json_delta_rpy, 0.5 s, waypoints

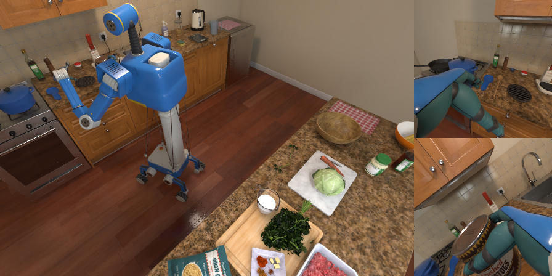R 543 -112 263, 77 61 -21, 62 -79 0, 94, tips 12 -11 122, 20 99 126, 3 97 127. L 565 211 280, 25 -67 -71, -94 -34 0, 96, tips 15 12 123, 21 -106 124, 4 -106 125. Base. Camera -893 995 1099, 28 -61 -74, -91 -42 0

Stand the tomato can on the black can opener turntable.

{"right": {"position": {"x": 4.2, "y": -0.4, "z": -0.6}, "rotation": {"roll": 0.1, "pitch": 0.2, "yaw": 0.0}, "grip": 0.83, "thumb": {"thumb_x": 4.0, "thumb_y": 18.0, "thumb_z": 2.0}, "index": {"index_x": -0.7, "index_y": -21.6, "index_z": 2.7}, "middle": {"middle_x": 1.5, "middle_y": -18.9, "middle_z": -0.6}}, "left": {"position": {"x": 4.2, "y": 0.2, "z": -2.4}, "rotation": {"roll": -0.1, "pitch": 0.2, "yaw": 0.0}}, "base": {"forward": 101.8, "left": -27.8, "turn_left": -11.1}}
